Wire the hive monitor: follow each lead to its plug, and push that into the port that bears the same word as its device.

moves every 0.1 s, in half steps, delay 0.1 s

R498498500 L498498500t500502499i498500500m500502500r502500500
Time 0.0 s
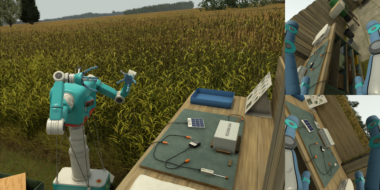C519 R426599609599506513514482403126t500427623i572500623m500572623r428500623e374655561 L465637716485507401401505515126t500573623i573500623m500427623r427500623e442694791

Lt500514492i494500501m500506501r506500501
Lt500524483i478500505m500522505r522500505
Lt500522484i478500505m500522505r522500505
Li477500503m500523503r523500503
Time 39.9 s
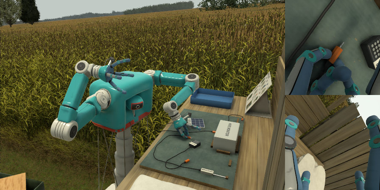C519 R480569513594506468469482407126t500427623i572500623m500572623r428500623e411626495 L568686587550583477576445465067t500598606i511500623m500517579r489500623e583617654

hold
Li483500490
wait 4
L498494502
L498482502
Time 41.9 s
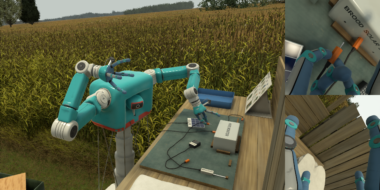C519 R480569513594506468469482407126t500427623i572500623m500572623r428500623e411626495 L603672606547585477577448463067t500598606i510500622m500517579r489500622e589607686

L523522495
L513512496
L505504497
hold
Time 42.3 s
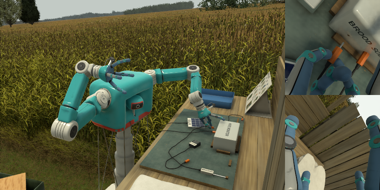C519 R480569513594506468469482407126t500427623i572500623m500572623r428500623e411626495 L608677605547585477577448464067t500598606i510500622m500517579r489500622e589609686

hold
hold
L507496497500498500500
L515494494
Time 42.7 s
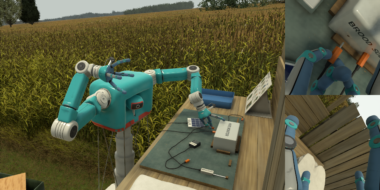C519 R480569513594506468469482407126t500427623i572500623m500572623r428500623e411626495 L609677605547585478577448464067t500598606i510500622m500517579r489500622e589610685

L513494496
L508496497
L507498497
L507498497
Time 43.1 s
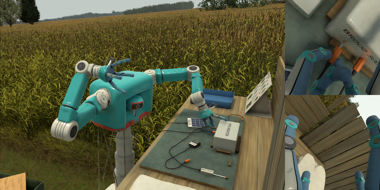C519 R480569513594506468469482407126t500427623i572500623m500572623r428500623e411626495 L612677604547585478577448464067t500598606i510500622m500517579r489500622e589610684

hold
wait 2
L502496500
L506496499
L507496497
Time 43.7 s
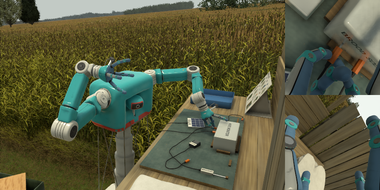C519 R480569513594506468469482407126t500427623i572500623m500572623r428500623e411626495 L612677603547585478577448464067t500598606i510500622m500517579r489500622e589610684

L507498497
hold
hold
hold
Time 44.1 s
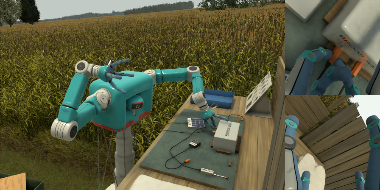C519 R480569513594506468469482407126t500427623i572500623m500572623r428500623e411626495 L613677603547585478577448464067t500598606i510500622m500517579r489500622e589610684

L506498499
L511498495
L513498496
L515498496
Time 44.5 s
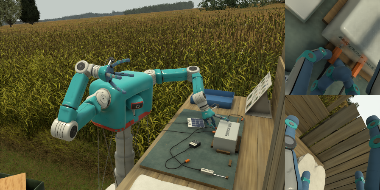C519 R480569513594506468469482407126t500427623i572500623m500572623r428500623e411626495 L614677603547585478577448464067t500598606i510500622m500517579r489500622e589610683

L515498494
hold
L506496499
L500496502
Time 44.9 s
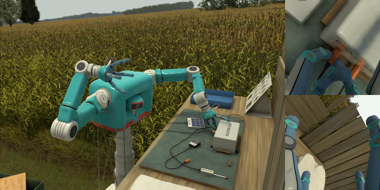C519 R480569513594506468469482407126t500427623i572500623m500572623r428500623e411626495 L615677602547586478578448464067t500598606i510500622m500517579r489500622e589611683

L498496502
L495496503
hold
L493498503
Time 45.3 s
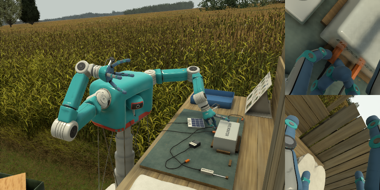C519 R480569513594506468469482407126t500427623i572500623m500572623r428500623e411626495 L615677602547585478577448464067t500598606i510500622m500517579r489500622e589611683

hold
hold
Li499500498r500500499
Li509500500r491500500
Li509500499r491500499
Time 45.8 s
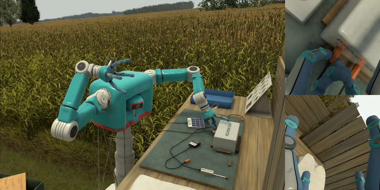C519 R480569513594506468469482407126t500427623i572500623m500572623r428500623e411626495 L615677602548585478577447464067t500598606i511500623m500517579r488500623e589611683

Li509500499r491500499
Li504500501r497500501
Li500500501r501500501
Li498500502r503500502
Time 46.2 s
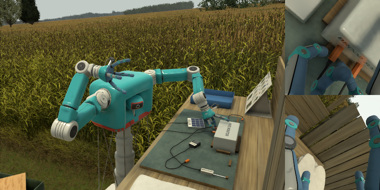C519 R480569513594506468469482407126t500427623i572500623m500572623r428500623e411626495 L614677603547585478577448464067t500598606i520500622m500517579r480500622e589611684

Li497500501r503500501
hold
hold
hold
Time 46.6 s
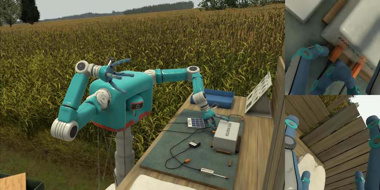C519 R480569513594506468469482407126t500427623i572500623m500572623r428500623e411626495 L614677603547585478577448464067t500598606i517500623m500517579r483500624e589611684

L495480505
L492462515
L495438538500506502500
L501424563502516502500e489452579
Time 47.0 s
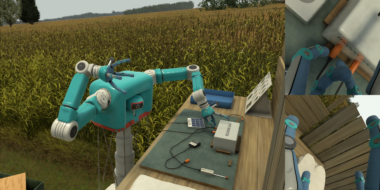C519 R480569513594506468469482407126t500427623i572500623m500572623r428500623e411626495 L613670606547585477577448463067t500598606i517500623m500517579r483500624e588606689

L516428585504526503500e479452602
L531440595503534505500e470462613
L540456603501538504500
L546464604500538502500
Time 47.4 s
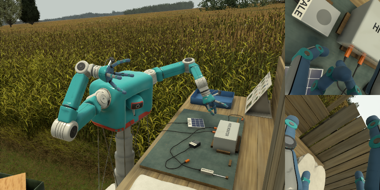C519 R480569513594506468469482407126t500427623i572500623m500572623r428500623e411626495 L617658623539587470569450448067t500598606i517500623m500517579r483500624e585599706

L550474606500538502500
L553478607500540502500
L554484605500538500500
L556490605498538498500
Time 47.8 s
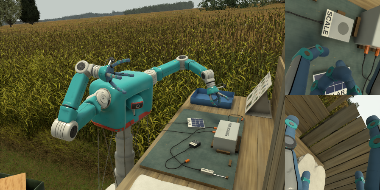C519 R480569513594506468469482407126t500427623i572500623m500572623r428500623e411626495 L628653646528587460552451430067t500598606i517500623m500517579r483500624e575598726

L556494605496536497500
L558498605496534497500
L556500601496532497500
L555504597496528497500
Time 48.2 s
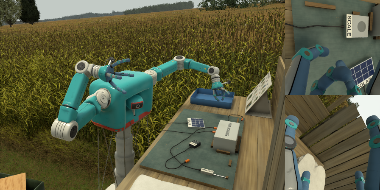C519 R480569513594506468469482407126t500427623i572500623m500572623r428500623e411626495 L642652671517586451530448420067t500598606i517500623m500517579r483500624e570601734

L547508583496522497500e514514488
L537508566498514498500
L526504544
L514504526
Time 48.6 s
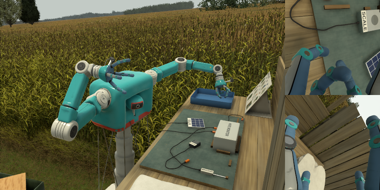C519 R480569513594506468469482407126t500427623i572500623m500572623r428500623e411626495 L650654686513584448521447418067t500598606i517500623m500517579r483500624e573604732

L506500513
hold
hold
hold
B505500496
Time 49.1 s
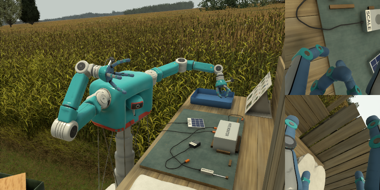C519 R480569513594506468469482407126t500427623i572500623m500572623r428500623e411626495 L651655688513585448521447418067t500598606i517500623m500517579r483500624e573605731

B517500484
B530499469
R507502491 L508504489 B537499462
L503500492500502500500 B533500465
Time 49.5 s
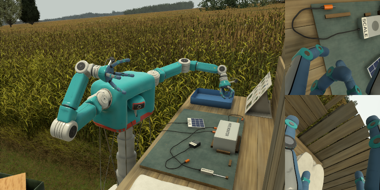C519 R480569509593506464466481408126t500427623i572500623m500572623r428500623e411626493 L658654677511584448518446417067t500598606i517500623m500517579r483500624e583605723

L497496504 B520499478
L493492509500500500500
R491494509
R497496504 L497496506
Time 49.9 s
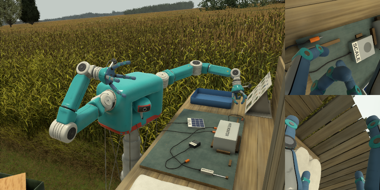C519 R480569503590506457459482411126t500427623i572500623m500572623r428500623e409625493 L669654658507585447511447416067t500598606i517500623m500517579r483500624e597605710

hold
hold
hold
hold
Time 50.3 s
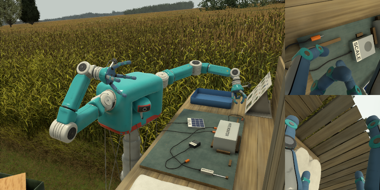C519 R482569503590507458460482410126t500427623i572500623m500572623r428500623e410626492 L669655658507585447512447416067t500598606i517500623m500517579r483500624e597605710

hold
L500498498
L500498500 B500500500
L508496501
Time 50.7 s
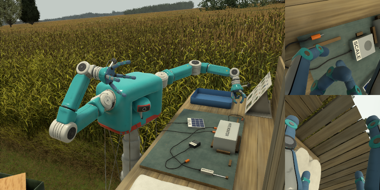C519 R481569503590506458460482410126t500427623i572500623m500572623r428500623e410626492 L669655659507585447512447416067t500598606i517500623m500517579r483500624e597605710

L522496499
L537518493
L546548488
L538572487
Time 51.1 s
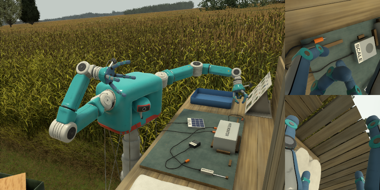C519 R481569503590506458460482410126t500427623i572500623m500572623r428500623e410626492 L673656658507585447512447416067t500598606i517500623m500517579r483500624e600607705

L524582487
L512574490500498498500
L505560491
L503542494
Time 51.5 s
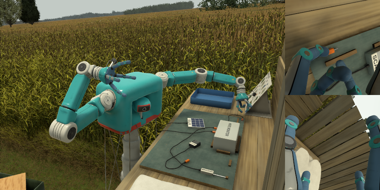C519 R481569503591506458460482410126t500427623i572500623m500572623r428500623e410626492 L680674655507585447512447416067t500598606i517500623m500517579r483500624e605620694

L501526496
L500512500
hold
hold
